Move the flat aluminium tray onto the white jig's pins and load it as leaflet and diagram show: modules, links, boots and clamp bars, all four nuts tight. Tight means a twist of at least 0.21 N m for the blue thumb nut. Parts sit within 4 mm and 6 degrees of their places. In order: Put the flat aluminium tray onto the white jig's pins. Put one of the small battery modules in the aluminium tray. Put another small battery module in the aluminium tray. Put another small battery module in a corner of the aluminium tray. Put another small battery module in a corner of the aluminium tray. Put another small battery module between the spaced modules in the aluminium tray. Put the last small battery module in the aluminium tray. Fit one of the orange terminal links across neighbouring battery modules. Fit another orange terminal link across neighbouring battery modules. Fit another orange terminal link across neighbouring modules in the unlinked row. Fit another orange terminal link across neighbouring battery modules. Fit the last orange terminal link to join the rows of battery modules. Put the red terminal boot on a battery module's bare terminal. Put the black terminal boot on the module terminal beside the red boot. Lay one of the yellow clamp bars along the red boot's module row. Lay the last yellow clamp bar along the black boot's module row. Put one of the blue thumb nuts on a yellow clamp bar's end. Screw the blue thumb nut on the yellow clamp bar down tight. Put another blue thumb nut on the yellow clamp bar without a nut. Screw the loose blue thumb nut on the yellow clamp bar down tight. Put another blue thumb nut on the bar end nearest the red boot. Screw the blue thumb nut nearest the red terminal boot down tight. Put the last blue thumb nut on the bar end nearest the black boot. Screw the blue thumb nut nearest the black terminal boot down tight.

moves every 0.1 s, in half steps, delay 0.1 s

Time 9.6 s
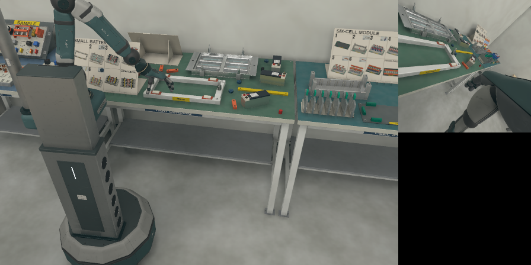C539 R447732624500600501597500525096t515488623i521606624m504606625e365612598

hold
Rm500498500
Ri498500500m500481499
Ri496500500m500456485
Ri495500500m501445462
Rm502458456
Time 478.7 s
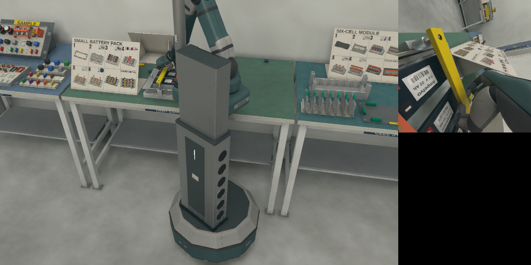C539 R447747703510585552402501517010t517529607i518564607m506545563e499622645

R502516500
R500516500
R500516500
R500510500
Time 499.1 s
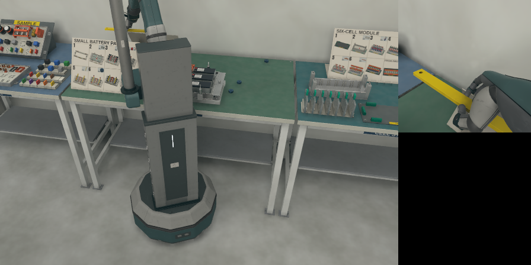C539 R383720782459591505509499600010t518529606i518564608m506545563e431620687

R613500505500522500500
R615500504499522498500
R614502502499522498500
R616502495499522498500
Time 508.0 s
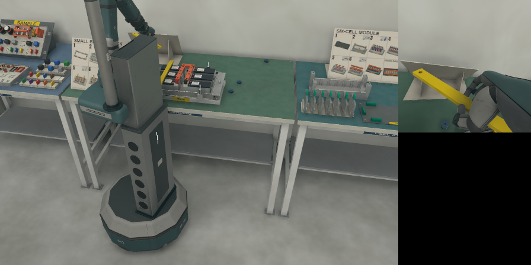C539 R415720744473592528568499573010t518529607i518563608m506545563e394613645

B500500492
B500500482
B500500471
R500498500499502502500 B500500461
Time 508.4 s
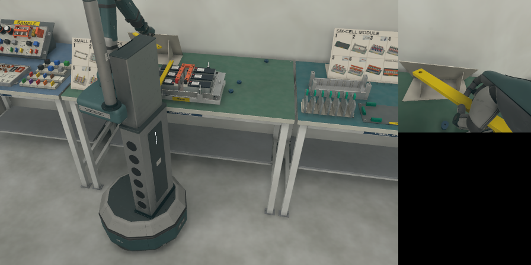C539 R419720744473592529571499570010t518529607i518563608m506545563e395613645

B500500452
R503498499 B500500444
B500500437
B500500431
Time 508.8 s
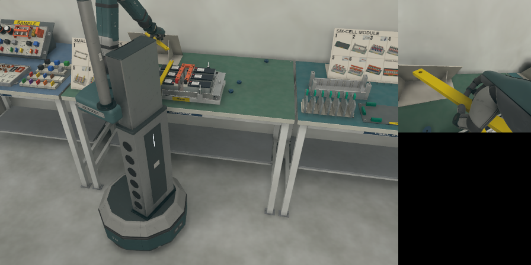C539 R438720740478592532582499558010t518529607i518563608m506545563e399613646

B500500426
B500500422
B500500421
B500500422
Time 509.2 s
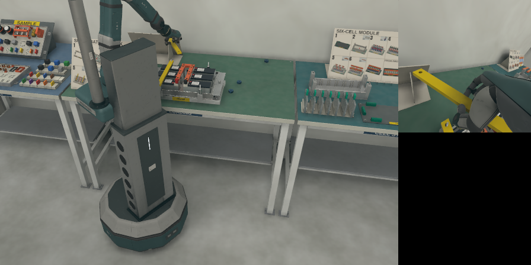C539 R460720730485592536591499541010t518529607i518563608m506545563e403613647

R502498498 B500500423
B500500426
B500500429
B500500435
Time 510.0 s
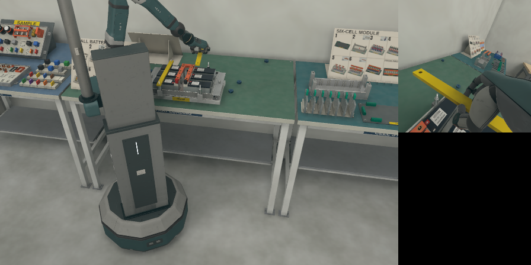C539 R499720698500592539600499500010t518529607i518563608m506545563e413613644

R500498500 B500500479
B500500490
hold
R498498501
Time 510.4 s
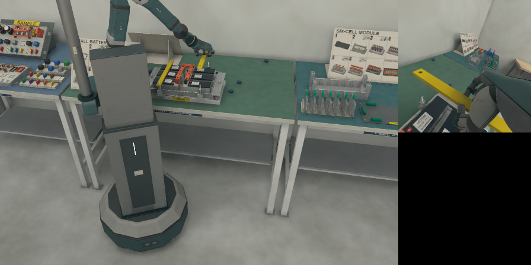C539 R504720691503592539600499493010t518529607i518563608m506545563e414613644

hold
hold
Rt501503498i501492495
hold
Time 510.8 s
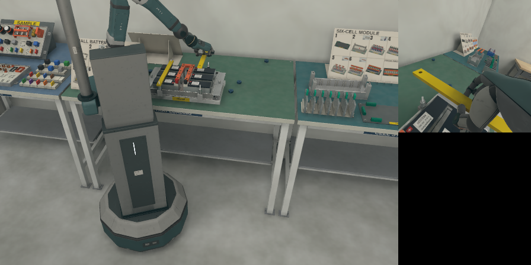C539 R503720692503592539600499494010t518529607i518563608m506545563e414613644

hold
R500526500
R499556498
R499578498
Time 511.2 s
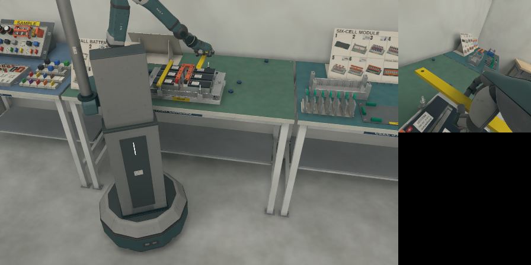C539 R503724692503592539600499494010t519528607i518563608m506545563e419614645

R499584498
R499570498
R499550498
R499524498
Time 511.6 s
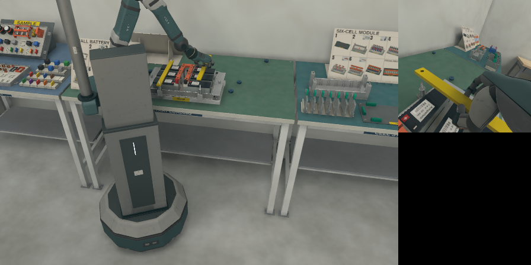C539 R503740691503592539600500494010t519528607i518563608m506545563e431619651

R499506498
hold
hold
R500502500497498499500
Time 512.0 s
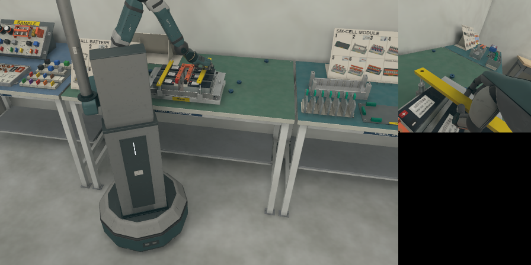C539 R503742691503592539600499494010t519528607i518563608m506545563e432619651

R499504503494494500500
R499508503
R500510500
R500510500
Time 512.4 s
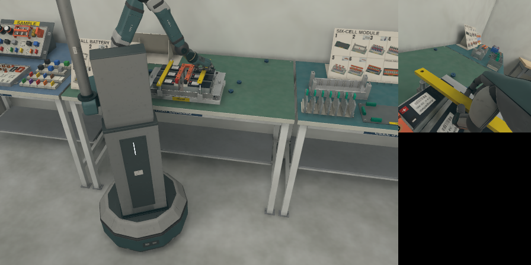C539 R503744691502593537600499496010t519528607i518563608m506545563e434620652

R500510500
R500514500
R500516500
R500516500
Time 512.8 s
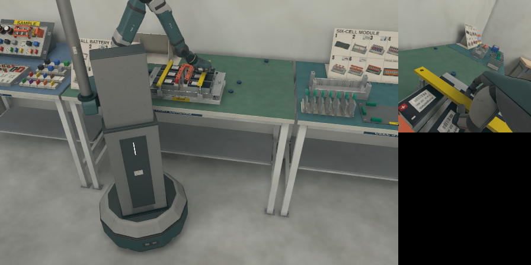C539 R503747691502593537600499496010t519528607i518563608m506545563e436621653

R500516500
R500518500
R500516500
hold
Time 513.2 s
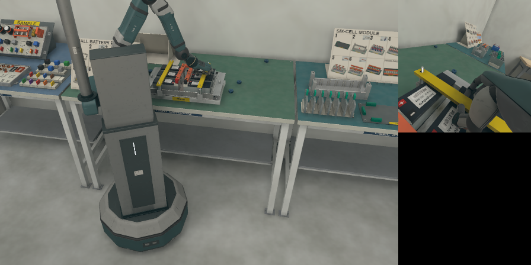C539 R503751691502593537600499496010t519528607i518563608m506545563e439623654

R500502500
hold
hold
Rt500502499i501494497
Rt500501499i500498499
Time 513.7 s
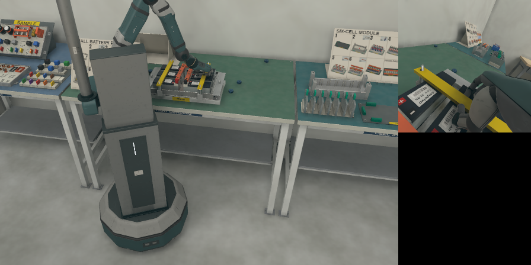C539 R503752691502593537600499496011t519528607i518563608m506545563e440624655

Rt500499500i500501500
Rt500496500i500503500
Rt499494500i499505500
Rt498493501i499507500m500499505
Rt498497500i499505500m500499506
Rm500500506
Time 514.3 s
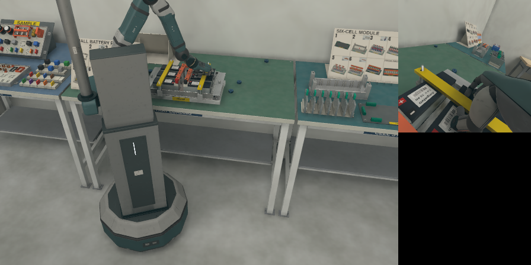C539 R503751691502593537600499496020t518522607i517570608m506544565e440624655

R501496502t499502499m500500506
R508476504498498501500m500500506
R520456510496496499500
R552466523491490499500
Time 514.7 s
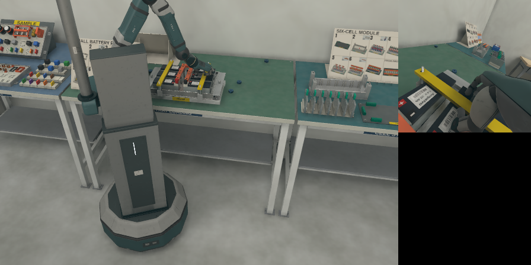C539 R504749692502593536600499497020t517522607i517571608m506544572e438623654

R582486538487484498500
R597500546483480499500
R599500545482480497500
R596498542484480497500
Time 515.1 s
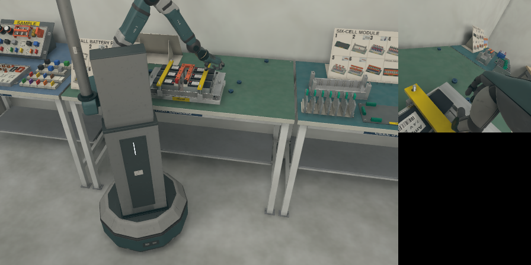C539 R522745700498597526600499510019t516523607i517571608m506544574e446628658

R594498542484482497500
R594498542486482496500
R587500539487482498500
R569500530489486497500
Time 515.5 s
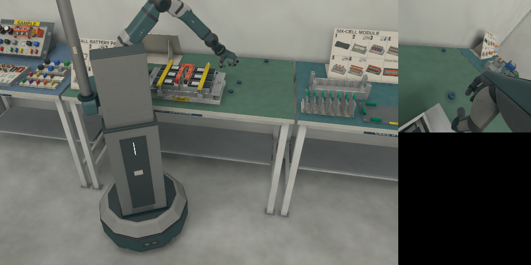C539 R540745708497599515597500522019t517523607i517571608m506544574e454636662

R547500520493490498500
R525498511
hold
R500500500501500497500
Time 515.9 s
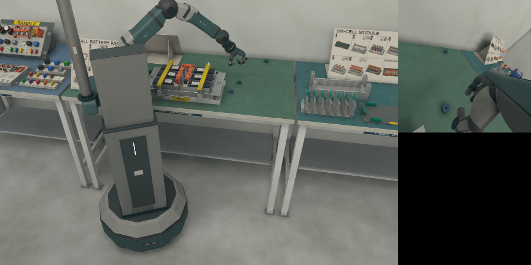C539 R551745712496600509595501530019t517523607i517571608m506544574e460644665

hold
hold
hold
Rt501498503i499503505
Rt501489513i498514514
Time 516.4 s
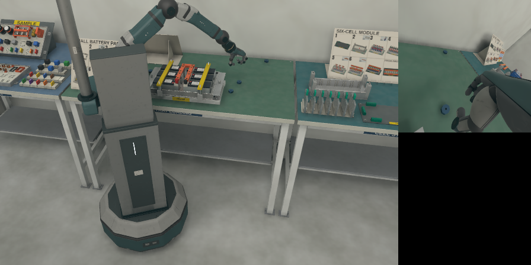C539 R551745712497600509595500530020t517523607i516572609m506544574e460644665

Rt500477517i498526516
Rt499470512i500529509
Rt499476504i501518502
Ri501508499
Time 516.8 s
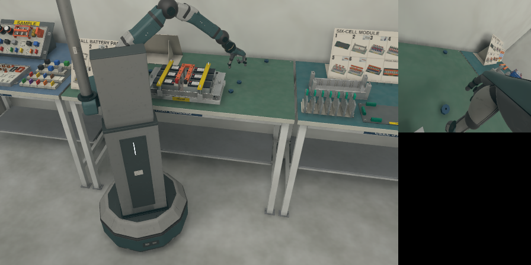C539 R551745712497600509595500530061t517497624i515602624m506544574e460644665

Rt499495500
Rt499498500
hold
hold
hold
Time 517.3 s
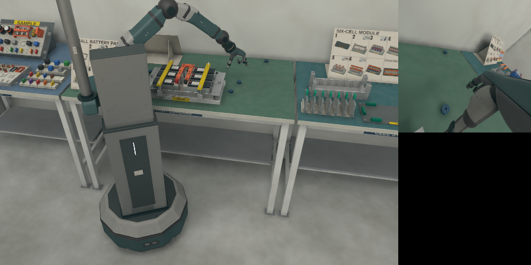C539 R551745712497600509595500530072t515488623i515606624m506544574e460644665

hold
R500520500t500509501i500485502
R500540500t500511501i500483502
R500554500t500513501i500485501
R500556500t500512500i500489500
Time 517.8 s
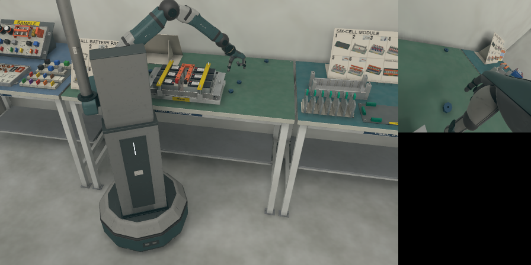C539 R551751713497600509595500530055t516497624i515591626m506544574e461646665

R500548500t500512500i500489500
R500534500t500512500i500489500
R500516500t500512500i500496500
Rt500504500i500499500
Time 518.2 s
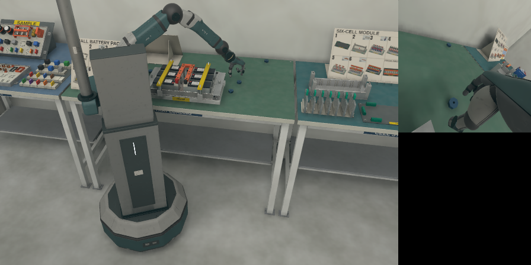C539 R551760713497600509595500530035t516511625i515578626m506544574e465651667

Rt500502500i500495500
Rt500502500i500497500
Rt499500500i500499500
Rt500506499i500494499m500500499
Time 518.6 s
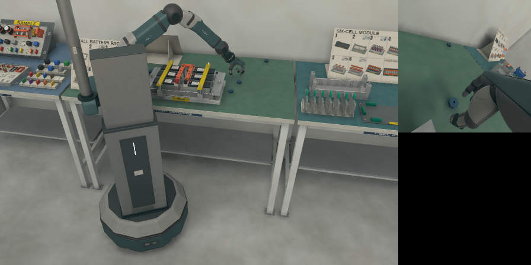C539 R551760712497600509595500530029t515516625i515576626m506544574e465652667

R502502499t500502500i500500499m500500501
R510518505i500501500
R520534510m500500501
R521544512
R518546511
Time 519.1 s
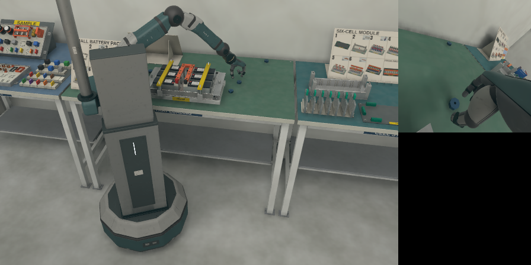C539 R554765714497600509595500530027t515518625i515576625m506544575e468658669

R508540506
R503532501
R500518500
hold
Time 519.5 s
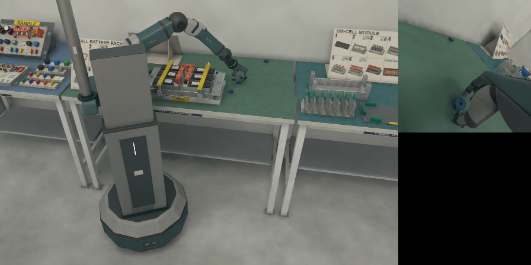C539 R556772715497600509595500530027t515518625i515576625m506544575e470663670

hold
Rt500507500i500494500
Rt500503500i500498500
Rt500507499i500494499m500500498
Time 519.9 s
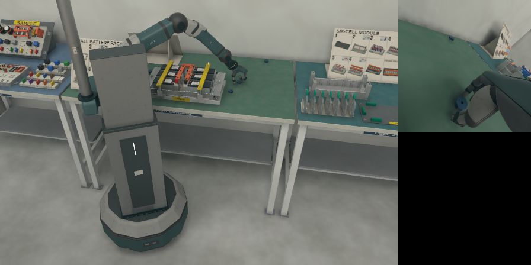C539 R556773715497600509595500530021t515522625i515572626m506544575e470664670

Rt500505500i500495500m500500499
hold
Rt500503500i500496500m500500501
Rt500501500i500498500
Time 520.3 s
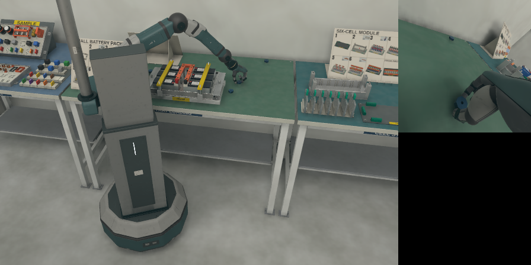C539 R556773715497600509595500530014t516526625i515568626m506544574e470664670

Rt500506499i500493499m500500499
Rt500511497i501489497m500500497
Rt501513496i502487496
Rm500500497
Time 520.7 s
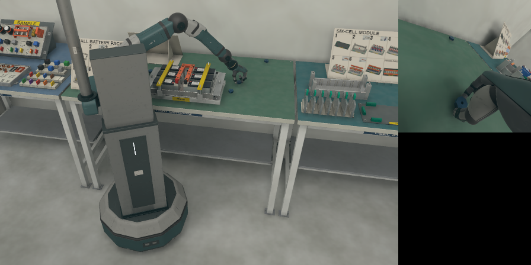C539 R556773715497600509595500530012t515528624i515566625m506544572e470664670

Rt501513497i502487497m500500497
Ri501488497m500500497
Rm500500497
hold
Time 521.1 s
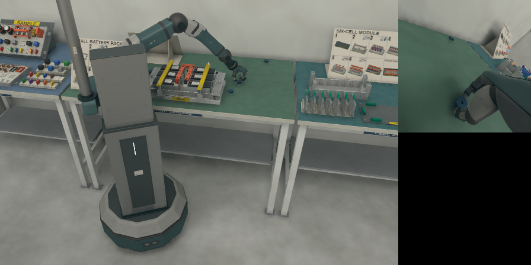C539 R556773715497600509595500530011t515528624i515566625m507544568e470664670

R500496500m500500497
R500470500
R498442501t501511497i502488497m500500497
R492418501500498500500i502489497
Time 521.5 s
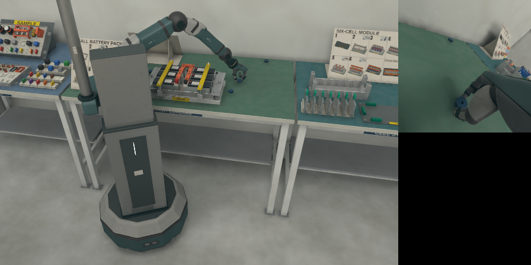C539 R556767715497600509595500530012t516528624i515566625m507544565e469659669

R480410503m500501498
R454420509500496500500
R429438513498492501500
R413454516499490503500
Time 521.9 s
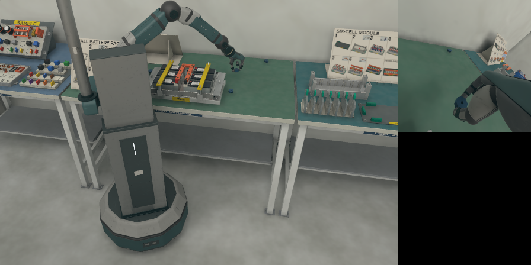C539 R547750717498600509594499533012t516528624i515566625m507545563e459644667

R406466516499490503500
R403470518501490502500
R401470520500488500500
R404470521498488501500
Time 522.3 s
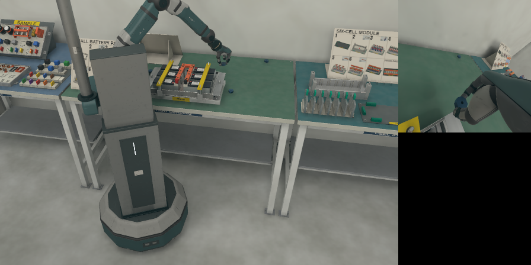C539 R529743719497600509592499540012t516528624i516566625m507545563e450635666

R411474519499488503500
R429480515499490503500
R449486513501492502500
R473492509
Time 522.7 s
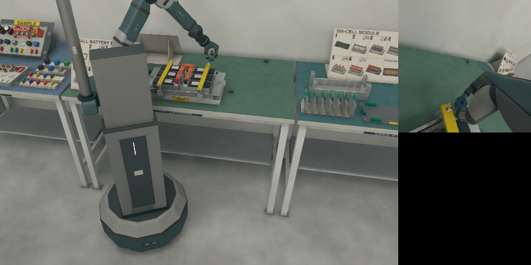C539 R511738722496600508588499547012t516528624i516566625m507545563e437625664

R489498504
hold
hold
R501500502
hold
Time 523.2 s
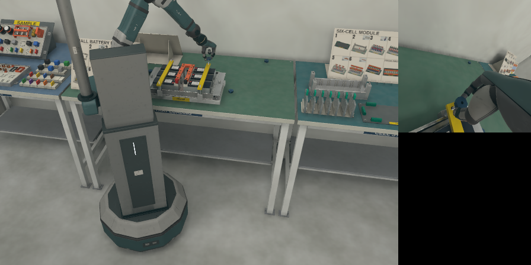C539 R509738723495600509588500548012t516528624i516566625m507545563e437625664

R499502503
R497504503
R497506503
R499510503
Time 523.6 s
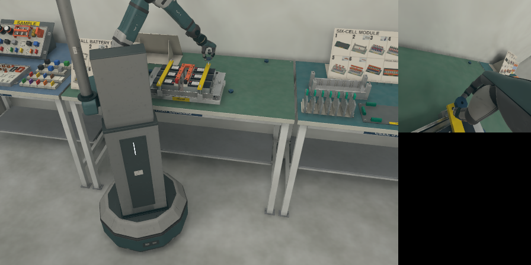C539 R509738723495600509588500548012t516528624i516566625m507545563e437625664

R500512500
R500512500
R500516500
R500520500
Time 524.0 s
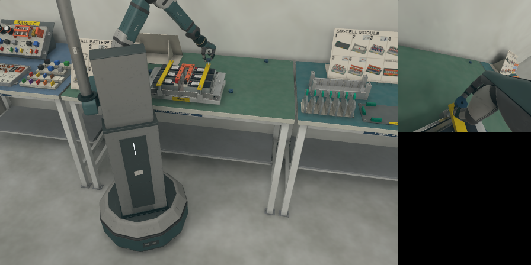C539 R509741724495599509588500548012t516528624i516566625m507545563e438626665

R499520498t500512497i502488497
R499514498t499512497i501487496
Ri501488497
hold
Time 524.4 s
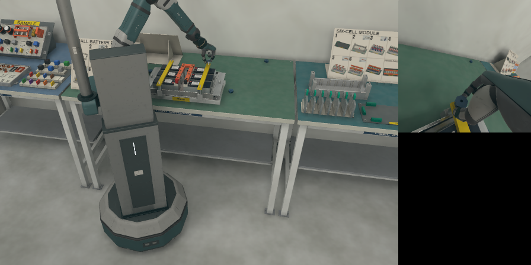C539 R509743724495599509588500548012t515528624i515565625m507545563e439627666

Rt501513497
Rt501507499i501494499
Rt501500500i500499500
Rt500498500i500502500
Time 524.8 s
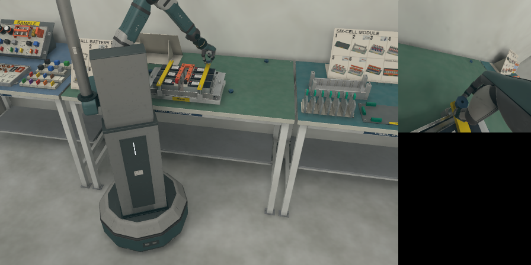C539 R509743724495600509588500548013t515528624i515566625m507545563e439627666

Rt500496500i500504500
Rt500493500i500507500m500500502
Rt500493500i500507500m500500506
Rt500496500i500504500
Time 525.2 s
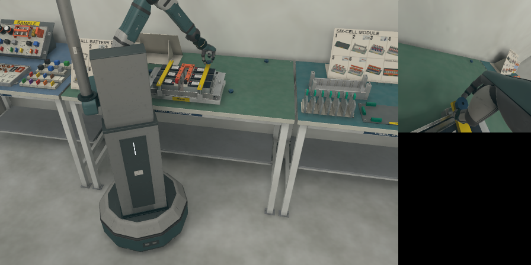C539 R509744724495600509588500548021t514522624i515571625m507545564e439627666

Rm500500506
Rt501500500m500499505
Rm500499505
R497500497497500503500
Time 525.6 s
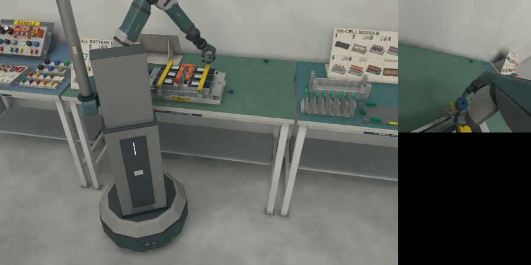C539 R509744724495600509588500548024t514519624i515574625m507544571e439627666

R492498494493502511500
R492498488493504511500
R496498482497504505500
R494500477
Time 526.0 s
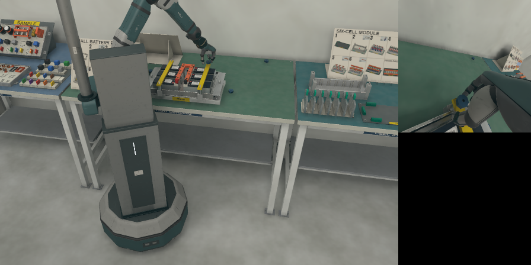C539 R508743722490599505588507547025t515520624i515576626m507544574e439627665

R492500475500502500500
R484500478500502500500
R477500482i501494499
R474502492i502492499
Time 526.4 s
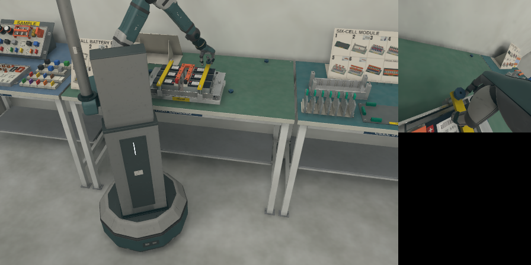C539 R506743717490599506589506545027t515520624i514580626m507544574e437625663

R472500503498496501500i502491499
R471500514498494501500i503490500
R475500525500492500500
R485500537500492500500
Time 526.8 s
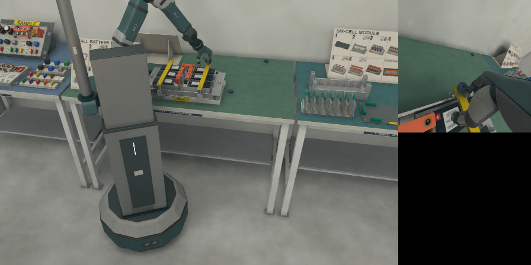C539 R502743716489599505589507546023t515520624i514573625m507544574e435624663

R497502537500494500500
R508504531500496500500i501506501
R516502524i500508501
R522502516i499510501
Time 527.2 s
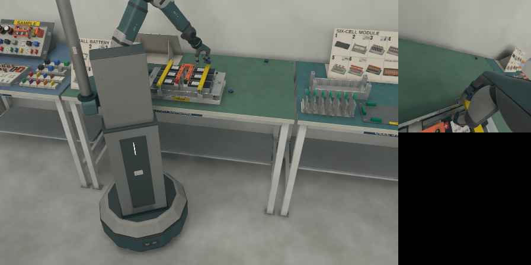C539 R501743723489599505586507550019t515520624i517565624m507544574e436625666

R527502506500502500500i499511501
R528502495500504500500i498511501
R525500486500506500500i498509501
R516500480502506499500i498505500
